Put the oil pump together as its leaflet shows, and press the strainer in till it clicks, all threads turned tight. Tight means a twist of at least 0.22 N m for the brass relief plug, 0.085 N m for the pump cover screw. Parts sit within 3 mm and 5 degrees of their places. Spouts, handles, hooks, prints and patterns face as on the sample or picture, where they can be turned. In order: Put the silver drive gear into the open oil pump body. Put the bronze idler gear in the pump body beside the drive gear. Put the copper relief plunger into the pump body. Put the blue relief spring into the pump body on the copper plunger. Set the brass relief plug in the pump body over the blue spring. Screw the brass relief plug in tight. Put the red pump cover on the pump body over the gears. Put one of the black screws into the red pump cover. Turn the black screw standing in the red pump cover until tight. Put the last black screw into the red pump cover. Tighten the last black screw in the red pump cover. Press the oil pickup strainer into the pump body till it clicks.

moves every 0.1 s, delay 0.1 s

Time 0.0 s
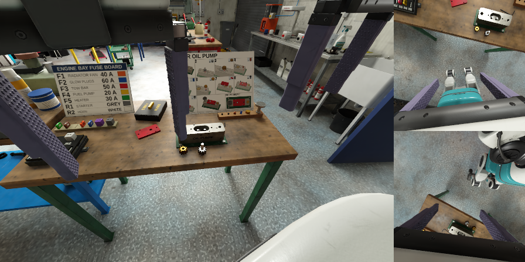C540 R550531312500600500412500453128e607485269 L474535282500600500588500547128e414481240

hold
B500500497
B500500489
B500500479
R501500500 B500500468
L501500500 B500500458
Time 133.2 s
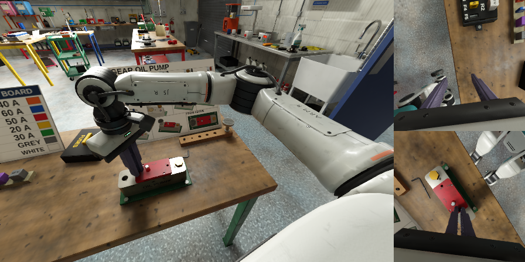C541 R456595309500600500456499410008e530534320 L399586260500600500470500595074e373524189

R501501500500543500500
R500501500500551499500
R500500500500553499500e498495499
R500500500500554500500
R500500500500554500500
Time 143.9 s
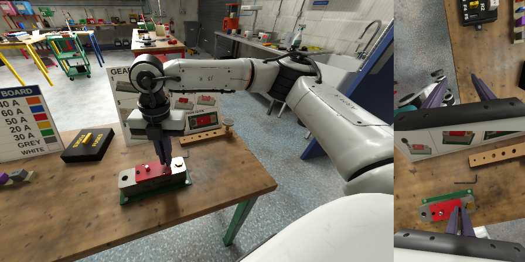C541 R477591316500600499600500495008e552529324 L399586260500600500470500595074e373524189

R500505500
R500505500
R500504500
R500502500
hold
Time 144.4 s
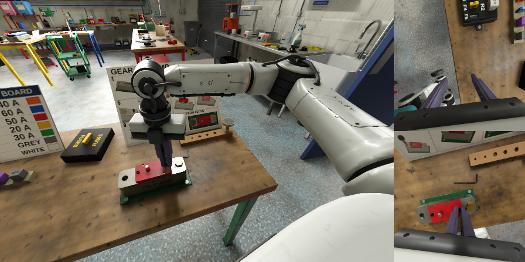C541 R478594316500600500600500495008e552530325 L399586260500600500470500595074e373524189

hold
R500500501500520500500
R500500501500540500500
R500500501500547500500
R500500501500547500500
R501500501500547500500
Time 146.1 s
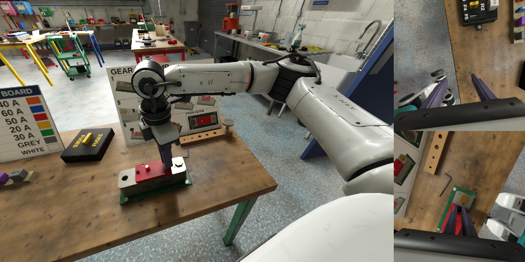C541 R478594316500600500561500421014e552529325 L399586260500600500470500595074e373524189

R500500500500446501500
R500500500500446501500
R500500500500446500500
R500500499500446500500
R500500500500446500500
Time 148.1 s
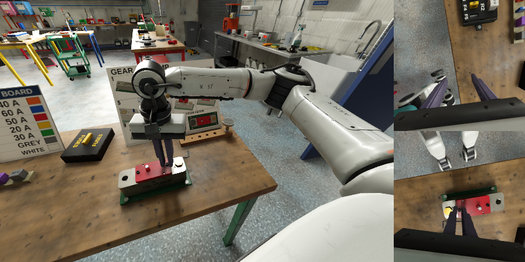C541 R478594316500600500400500490014e552535325 L399586260500600500470500595074e373524189

R500500500500446500500
R500500500501446500500
R500500500500450500500
R500500500500469500500
R500500500500489500500
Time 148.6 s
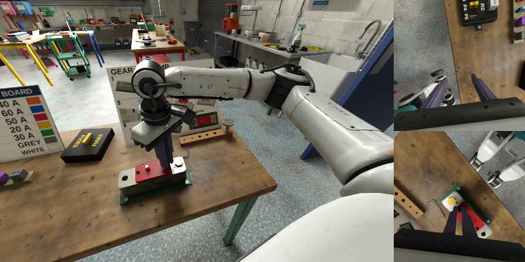C541 R478594316500600499451500413014e552535325 L399586260500600500470500595074e373524189

hold
R500500500500500500486
hold
hold
hold
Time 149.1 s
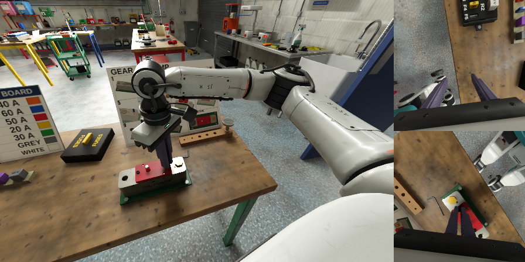C541 R478594316500600500455500411008e552535325 L399586260500600500470500595074e373524189

R500500500500504500500
R500500500500523500500
R500500500500543500500
R500500500500552500500
R500500501500553500500
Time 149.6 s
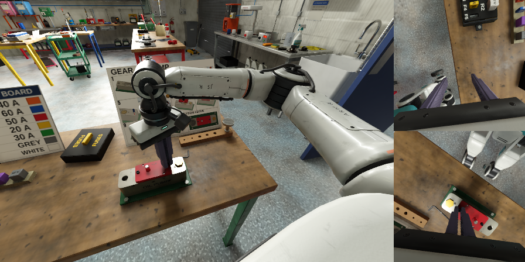C541 R478594316500600500421500439008e552535325 L399586260500600500470500595074e373524189

R500500501500553500500
R500500501500554500500e502496500
R500500501500554500500
R500500501500554500500
R500500501500554500500
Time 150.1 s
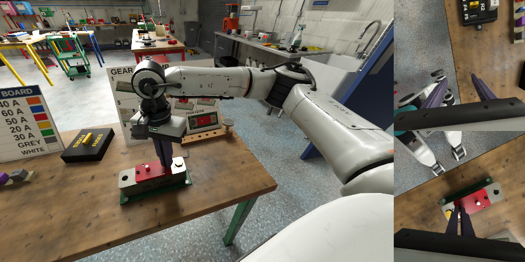C541 R477594316500600500407500537008e552534325 L399586260500600500470500595074e373524189

R500500500500554500500
R500500500500554500500
R500500500500554500500
R500500500500554500500e502496500
R500500500500554500500
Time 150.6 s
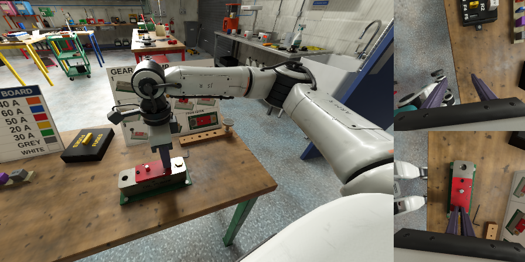C541 R477594316500600500485500599008e552533325 L399586260500600500470500595074e373524189

R500500500500554500500
R500500500500554500500
R500500500500554500500
R500500500500554500500
R500500500500554500500e502496500
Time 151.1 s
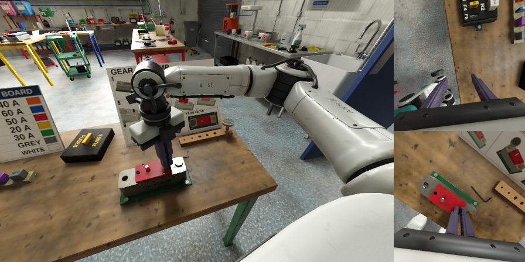C541 R477594316500600500577500563008e552532325 L399586260500600500470500595074e373524189

R500500500500554500500
R500500500499554500500
R500500500499554500500
R500500500500554500500
R500500500500554500500
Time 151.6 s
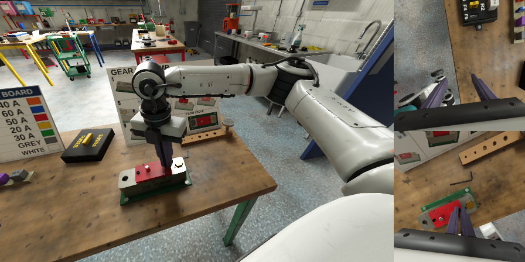C541 R477594316500600500594500466008e552531325 L399586260500600500470500595074e373525189

R500500500500554500500e499493499
R500500500500550500510
R500500500500531500506
R500500500500512500500
hold
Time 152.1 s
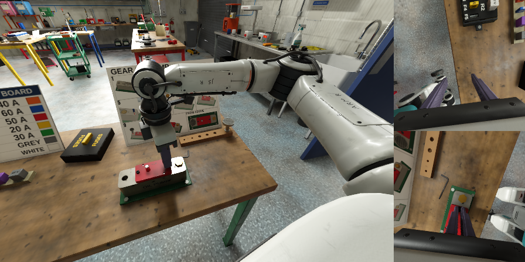C541 R478594316500600500541500409008e552528324 L399586260500600500470500595074e373524189

hold
hold
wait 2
R500500500500477500500
R500500500500454500500
R500500500500446500500
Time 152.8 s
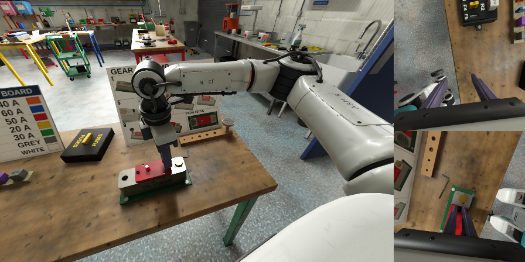C541 R478594316500600500553500415014e552529324 L399586260500600500470500595074e373524189

R500500500500446500500
R500500500500446500500
R500500500500446500500
R500500500500446500500
R500500500500446501500
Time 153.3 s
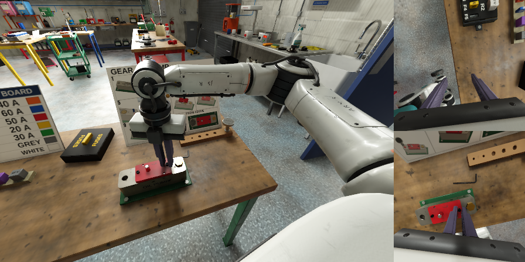C541 R478594316500600500600500502014e552531325 L399586260500600500470500595074e373524189

R500500500500446501500
R500500501501446500500e500499500
R500500500501446500500
R500500500500446500500
R500500500500446500500
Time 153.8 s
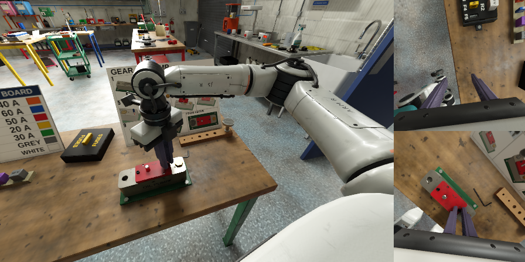C541 R477594316500600500549500587014e552532325 L399586260500600500470500595074e373524189

R500500500500446500500
R500500500500446500500
R500500500500446500500
R500500500500446500500
R500500500500446500500
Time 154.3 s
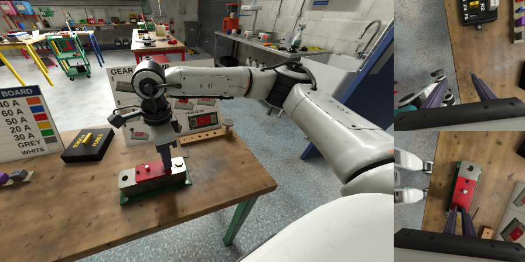C541 R478594316500600500450500586014e552534325 L399586260500600500470500595074e373524189

R500500500500446500500
R500501500500447500500e501498500
R500501500500447500500
R500500500500446500500
R500500500500446500500
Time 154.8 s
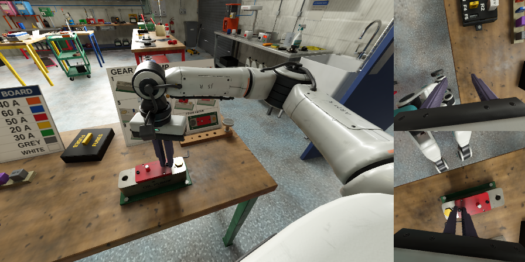C541 R478594316500600500400500501014e552534325 L399586260500600500470500595074e373524189

R500500500500446500500
R500500500500446500500
R500500500501450500500
R500500500501469500500
R500499500500489500500
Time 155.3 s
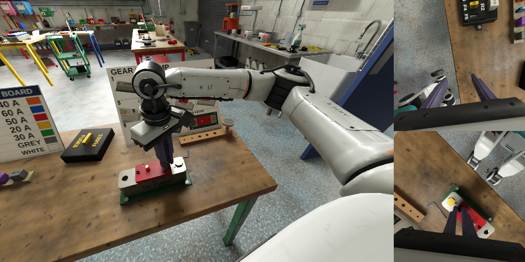C541 R478594316500600500446500416014e552535325 L399586260500600500470500595074e373524189

hold
R500500500500501500486
hold
R500500500500500500500
hold
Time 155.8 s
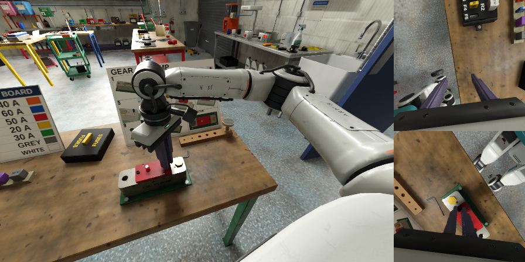C541 R478594316500600500454500411008e552535325 L399586260500600500470500595074e373524189

R500500500500504500500
R500500500500523500500
R500500500500542500500
R500500500500551500500
R500500500500553500500e502495500
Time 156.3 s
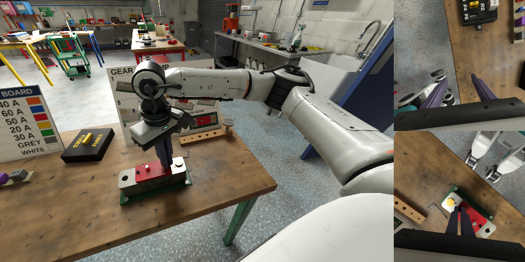C541 R477594316500600500427500431008e552535325 L399586260500600500470500595074e373524189

R500500500500554500500
R500500500499554500500
R500500500499554500500
R500500500500554500500
R500500500500554500500
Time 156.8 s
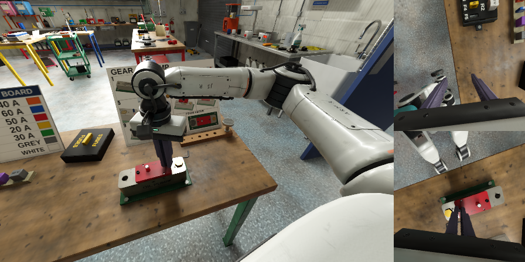C541 R477594316500600499404500527008e552534325 L399586260500600500470500595074e373524189

R500500500500554500500
R500500500500554500500
R500500500500554500500
R500500500500554500500
R500500500500554500500e502496500
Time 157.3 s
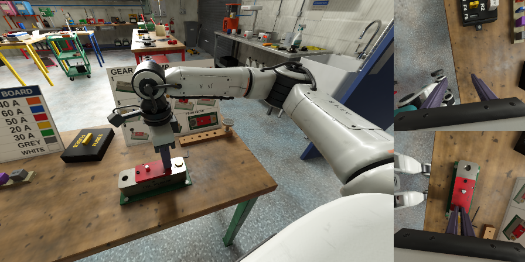C541 R477594316500600500475500597008e552534325 L399586260500600500470500595074e373524189

R500500500500554500500
R500500500500554500500
R500500500500554500500
R500500500500554500500
R500500500499554500500
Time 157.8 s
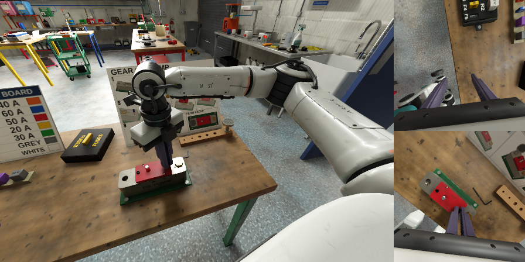C541 R477594316500600500570500571008e552532325 L399586260500600500470500595074e373525189

R500500500499554500500e501496500
R500500500500554500500
R500500500500554500500
R500500500500554500500
R500500500500554500500
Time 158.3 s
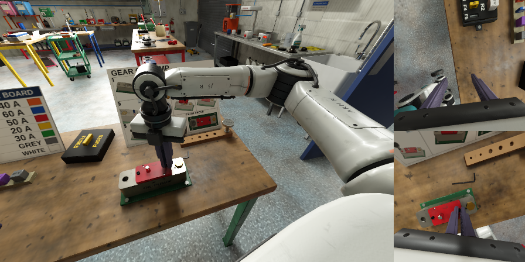C541 R477595316500600500597500475008e552532325 L399587260500600500470500595074e373525189

R500500500500554500500e499494499
R500500500499550500510
R500500500499531500506
R500500500500511500500
hold
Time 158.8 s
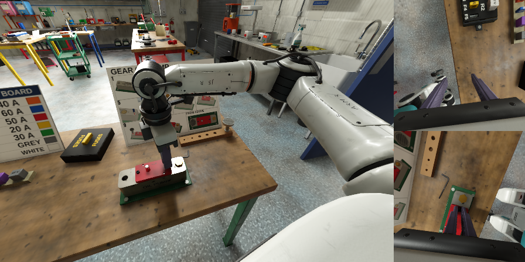C541 R478594316500600499542500409018e553529325 L399586260500600500470500595074e373524189

hold
R500500500500500500500
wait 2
R500500500500477500500
R500500500500454500500
R500500500500447500500
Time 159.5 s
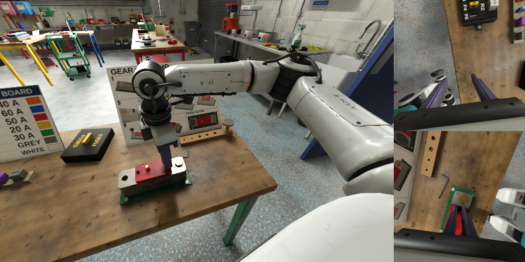C541 R477594316500600500553500415014e552529325 L399586260500600500470500595074e373524189

R500500500500446500500
R500500500501446500500
R500500500501446500500
R500500500500446500500
R500500501500446500500
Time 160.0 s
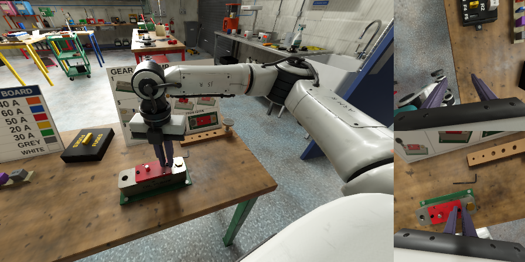C541 R478594316500600500600500502014e552531325 L399586260500600500470500595074e373524189

R500500501500446500500
R500500500500446500500e501499500
R500501499500446500500
R500500500500446500500
R500500500500446500500
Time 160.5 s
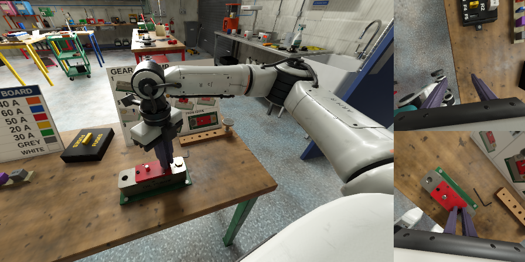C541 R478594316500600500549500587014e552532325 L399586260500600500470500595074e373524189

R500500500500446500500
R500500500500446500500
R500500500500446500500
R500500500500446500500
R500500500500446500500
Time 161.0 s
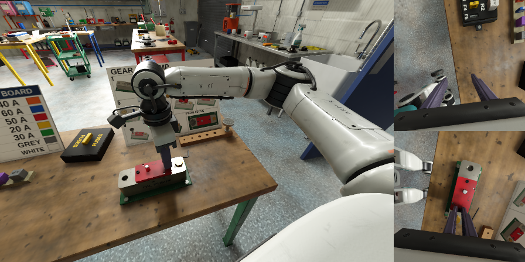C541 R478594316500600500450500587014e552534325 L399586260500600500470500595074e373524189

R500500500500446500500
R500500500500446500500e501498500
R500500500500446500500
R500500500500446500500
R500500500500446500500
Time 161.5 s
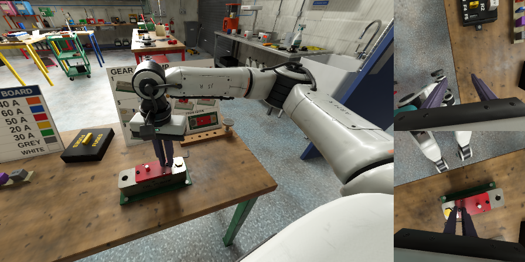C541 R477594316499600500400499501014e552534325 L399586260500600500470500595074e373524189

R500500500500446500500
R500500500500446500500
R500500500501450500500
R500500500501470500500
R500500500500490500500
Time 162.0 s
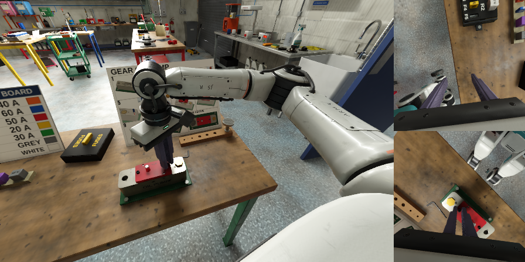C541 R478594316500600500446500416014e552535325 L399586260500600500470500595074e373524189

hold
R500500500500500500486
hold
hold
hold
